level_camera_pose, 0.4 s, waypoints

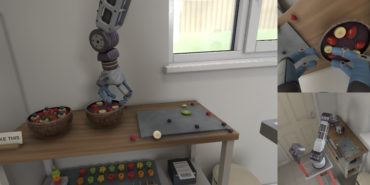R -98 221 617, 6 97 22, -93 -2 37, 36, tips 18 -26 130, 18 26 130, -18 26 130, -18 -26 130. Camera 329, -2 29 96, 100 5 0
R476555404506597522407498537036t500500500i500500500m500500500r500500500

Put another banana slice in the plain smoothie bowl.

R491560392515598513402516492036t500500501i500501500
